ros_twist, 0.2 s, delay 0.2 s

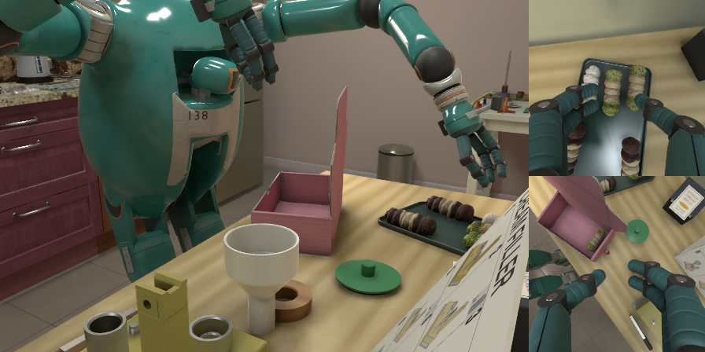R 457 -182 335, 15 37 -92, 93 -38 0, 28, tips 0 -23 145, 12 22 146, -12 22 146. L 685 212 139, 55 -2 -83, -1 -100 1, 44, tips 0 31 145, 12 -30 146, -12 -30 147. Base. Camera 959 -701 403, -65 70 -30, 73 68 0

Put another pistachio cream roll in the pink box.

right_twist: {linear: {x: 0.000, y: 0.000, z: 0.000}, angular: {x: 0.00, y: 0.00, z: 0.00}}
right_gripper: {position: 0.028}
right_thumb: {thumb_x: 0.000, thumb_y: 0.000, thumb_z: 0.000}
right_index: {index_x: 0.000, index_y: 0.000, index_z: 0.000}
right_middle: {middle_x: 0.000, middle_y: 0.000, middle_z: 0.000}
left_twist: {linear: {x: 0.006, y: 0.003, z: -0.087}, angular: {x: 0.01, y: -0.01, z: -0.02}}
left_gripper: {position: 0.044}
left_thumb: {thumb_x: 0.000, thumb_y: 0.000, thumb_z: 0.000}
left_index: {index_x: 0.000, index_y: 0.000, index_z: 0.000}
left_middle: {middle_x: 0.000, middle_y: 0.000, middle_z: 0.000}
cmd_vel: {linear: {x: 0.000, y: 0.000}, angular: {z: 0.00}}
